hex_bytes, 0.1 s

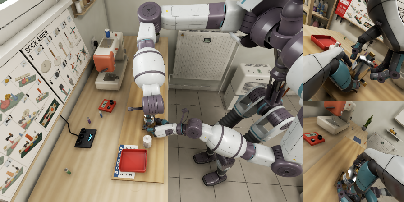R -1 748 576, -1 100 0, 8 1 100, 67, tips 21 14 153, 30 101 155, 6 101 155. L 5 810 566, -56 46 68, 77 0 64, 32, tips 22 -23 153, 21 -95 154, 8 -56 79. Camera 850, 1 74 68, 100 -1 0

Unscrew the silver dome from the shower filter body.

7FB80C7FC801802AA2714800800800800800800800800800800800801800800800DA2800800800800800800800800800
